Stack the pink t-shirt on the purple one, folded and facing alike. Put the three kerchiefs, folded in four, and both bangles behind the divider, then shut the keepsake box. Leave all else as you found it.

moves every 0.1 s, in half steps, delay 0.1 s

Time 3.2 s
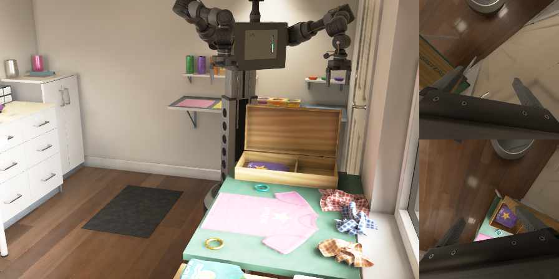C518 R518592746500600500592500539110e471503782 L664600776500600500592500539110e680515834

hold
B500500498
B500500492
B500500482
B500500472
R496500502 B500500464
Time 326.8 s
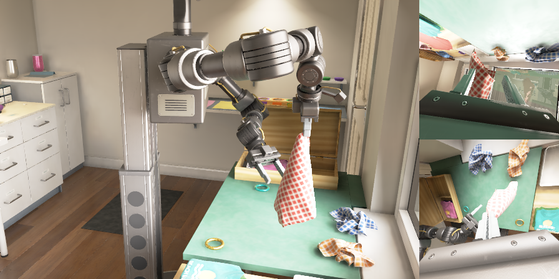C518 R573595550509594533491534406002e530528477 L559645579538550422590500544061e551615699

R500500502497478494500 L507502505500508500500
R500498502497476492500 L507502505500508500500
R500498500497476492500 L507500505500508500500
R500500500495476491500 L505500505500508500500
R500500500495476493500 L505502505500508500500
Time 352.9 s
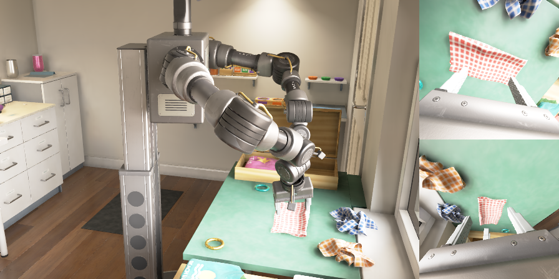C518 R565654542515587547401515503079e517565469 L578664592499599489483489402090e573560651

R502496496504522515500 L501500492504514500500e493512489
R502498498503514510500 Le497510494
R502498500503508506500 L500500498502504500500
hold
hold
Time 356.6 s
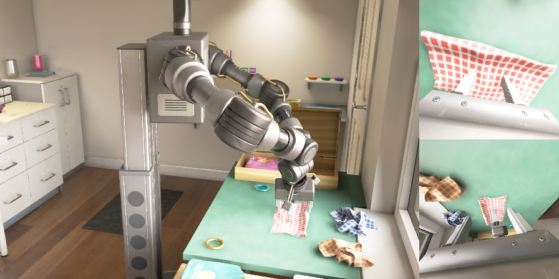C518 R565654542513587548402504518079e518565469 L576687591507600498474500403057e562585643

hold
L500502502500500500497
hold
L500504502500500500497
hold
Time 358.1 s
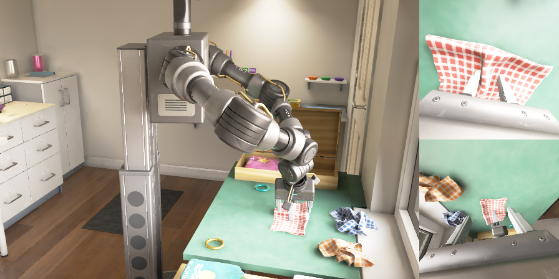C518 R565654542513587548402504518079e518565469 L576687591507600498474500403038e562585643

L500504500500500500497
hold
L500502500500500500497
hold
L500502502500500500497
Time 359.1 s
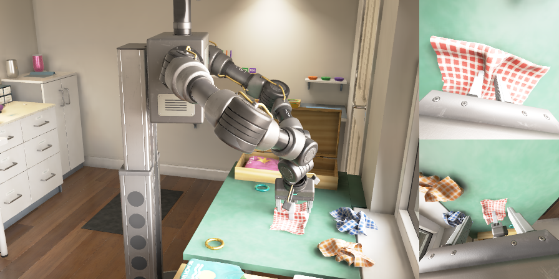C518 R565654542513587548402504518079e518565469 L576687591507600498474500403024e562585643

L500502500500500500497
hold
L500502500500500500497
hold
L500502500500500500497
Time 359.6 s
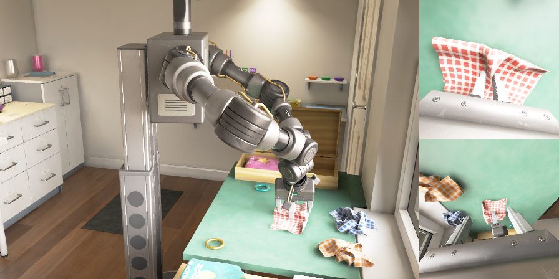C518 R565654542513587548402504518079e518565469 L576687591507600498474500403017e562585643

hold
L500502500500500500497
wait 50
L498504500500498500496
hold
hold
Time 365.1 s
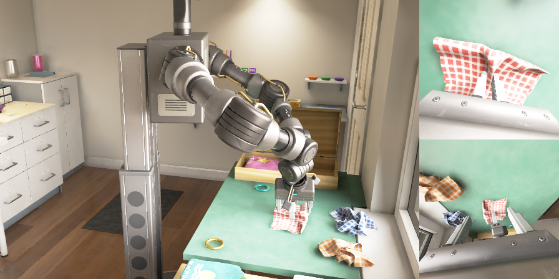C518 R565654542513587548402504518079e518565469 L576687591507600499474500403013e562585643

L498502500500500500505
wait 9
L500502500498500500504
L500500500
L500498500
L500496500500502500500
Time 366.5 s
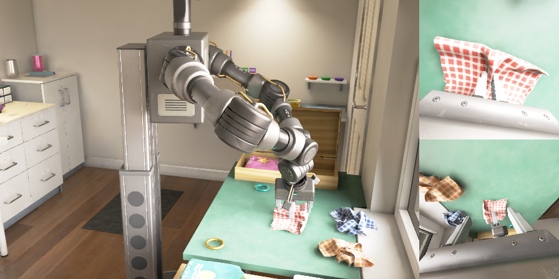C518 R565654542513587548402504518079e517565469 L576687591507600498475500403011e562585643

L500492500
L500490500
L500488502
L502488502
L500492500
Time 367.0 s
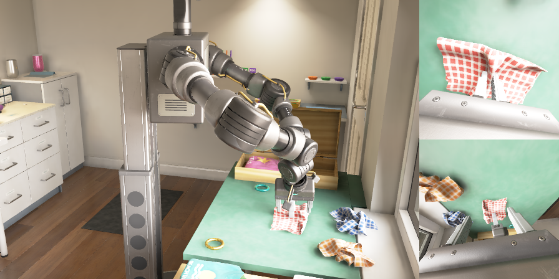C518 R565654542513587548402504518079e517565469 L576685591507600498474500403011e563584644

hold
hold
hold
L500498500
L500494502
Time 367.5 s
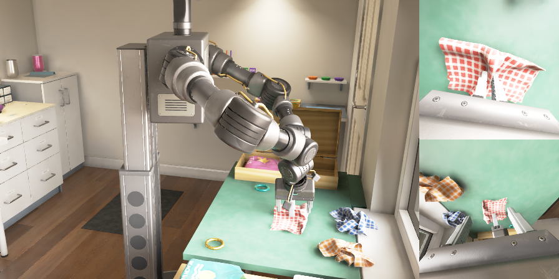C518 R565654542513587548402504518079e517565469 L576684591507600498474500403011e564584644

L500486500
L500478502
L500470500
L502464500
L500460500
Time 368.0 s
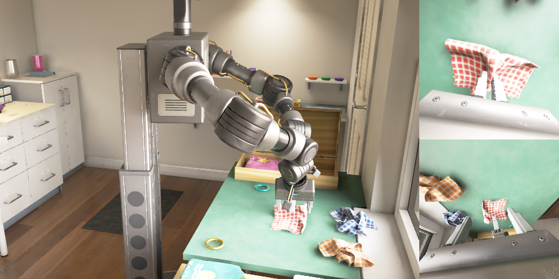C518 R565654542513587548402504518079e518565469 L576679591507600498474500403011e565581645

L500460502500498502500
L502460502
L502458502
L502452504
L501450506
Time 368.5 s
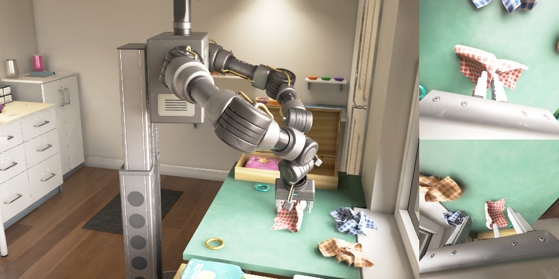C518 R565654542512587548402504518079e518565469 L576667591506600498475499403011e569573648

L505448507502500502500
L505450507
L503454506
L502462504
L502476504500500502500e506478501
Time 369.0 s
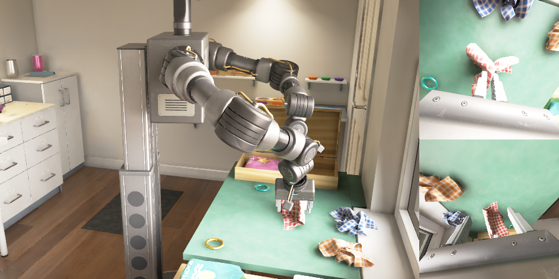C518 R565654542512587548402504518079e518565469 L577656593506600498475500403011e572565650

L502488502e504478498
hold
L498498500
hold
hold
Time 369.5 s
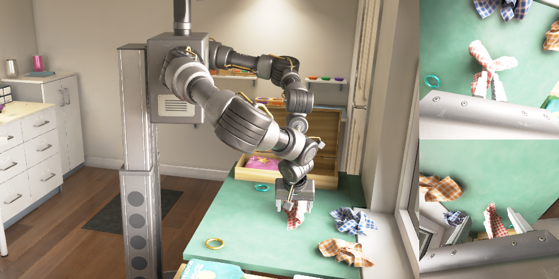C518 R565654542512587548402504518079e517565469 L577654593505600498475499403011e573563650

hold
hold
hold
hold
hold
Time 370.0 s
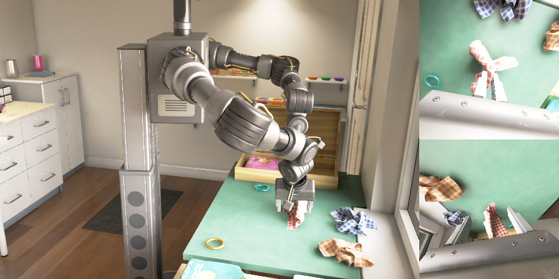C518 R565654542513587548402504518079e517565469 L577654593505600498475499403011e573563650

hold
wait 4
R500500502500502498480 L500498500500498500500
R500500504504504498500 L502494500500496500500
R497498510510506497500 L502484500498490500500
R496498514516510498500 L502474500496484502500e507480511
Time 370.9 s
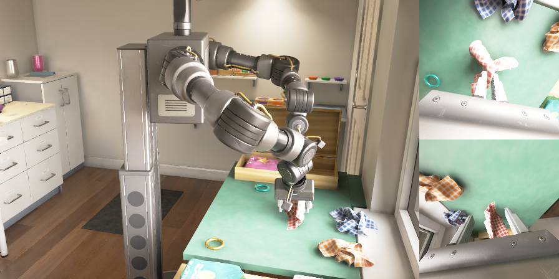C518 R565654542514586550402504520061e517565469 L577653593505600498477499403011e573562650

R493500521525514495500 L504466502494476503500e510468517
R495498526529516495500 L504462500492472503500e511470523
R493498525531518494500 L504460500492470503500e510476521
R495496524529518493500 L504460500491470505500e510474521
R495496522527516491500 L504462500493470505500e506464517
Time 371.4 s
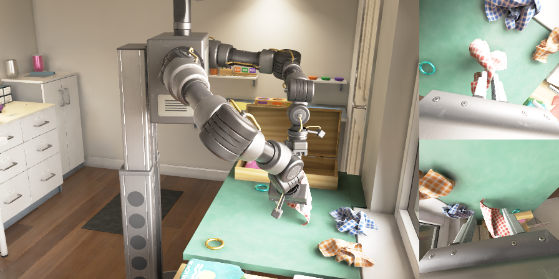C518 R564653548525572565406502533059e510569467 L578644593504600493499493400011e575557655

R495500524525514491500 L502470502493468505500e508476515
R497496524521514490500 L504472500493468505500
R497498524519514490500 L502478500495468507500
R499492522518514488500 L504476500495466507500e505486513
R497496524517514490500 L504480502495466507500e505478513
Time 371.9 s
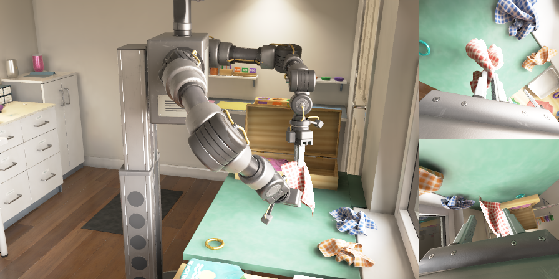C518 R564653554540554574412502547059e503575466 L579636593501599488530488405011e577551660

R497496524517512490500 L502480500493466505500e506482515
R497496524518512488500 L502478500493466505500
R497498522518512488500 L502480500495466507500
R497496522517514490500 L504480502495466507500e506490517
R497496524517514490500 L502478500495466507500e504478515
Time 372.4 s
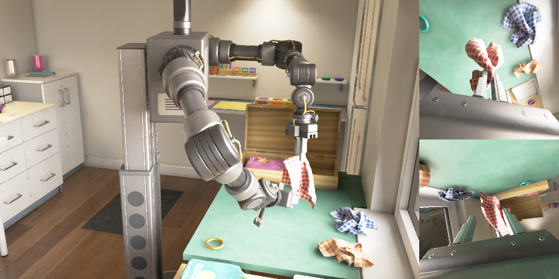C518 R563652559551540576417502555059e501580468 L580632593500599483555486418011e577548663

R497496522517512490500 L502478500495468505500e503482512
R498496520515510490500 L502480500495470505500e504490517
R498496516513510491500 L502486500495474505500
R499496512509508493500 L502488500498484504500
L502494500498492502500
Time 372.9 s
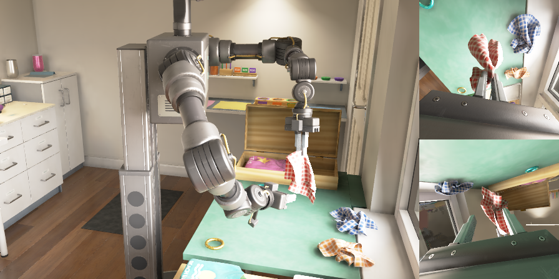C518 R562651564561526574423501564059e499589471 L580627593500598479575486436011e578545666

L500498502
hold
hold
hold
hold
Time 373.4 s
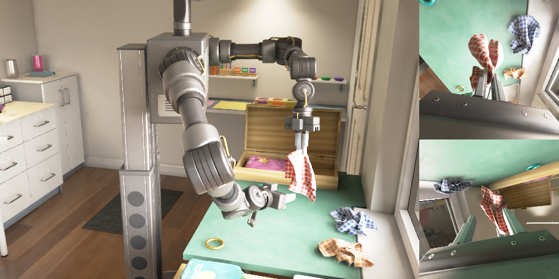C518 R562651564562525574423501564059e499591471 L581626593500598478576486437011e578545667

hold
hold
hold
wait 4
R502500502502500500474
R505500507
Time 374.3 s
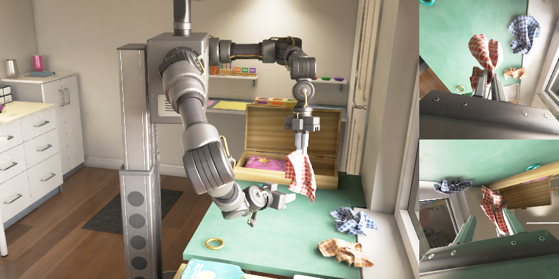C518 R562651564562525574423501564059e499590471 L581626593500598479576486437011e578545667

R512500516502500498500
R519500526504502496500
R526500535504502496500e525526523
R528500538506502497500e529526526
R528498536506502497500
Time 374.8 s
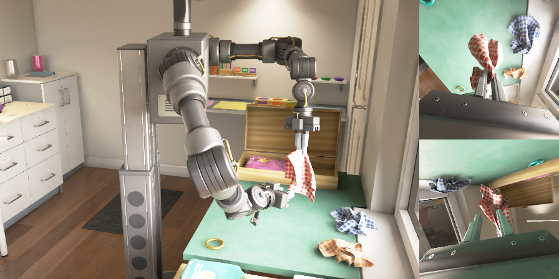C518 R566651569563521574424500565033e502595474 L581626593500598479576486437011e578545667

R523500531504502496500 L500500500
R516498520
R507500509
R502500502
R500500502
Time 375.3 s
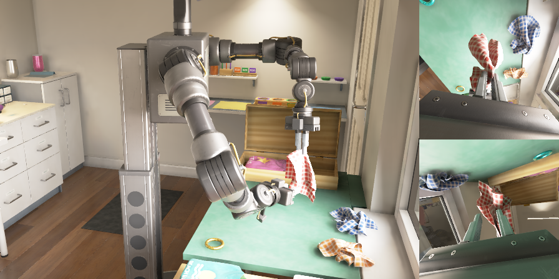C518 R571651575565517574425500566033e507599479 L581626593500598479576486437011e578545667

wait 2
R500500500
R500500500502500500492
R502500502
R505502507500500500500
R509502513
R514502518
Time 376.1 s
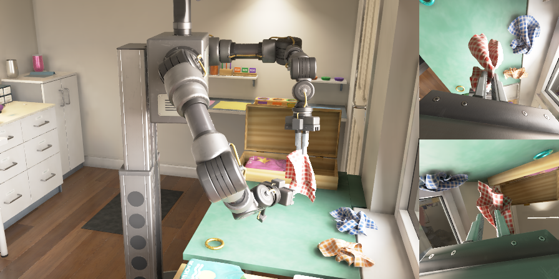C518 R572651576565517574425499566025e507600480 L581626593500598479576486437011e578545667

R518504522
R521504525
R521506527
R519506524
R516506522
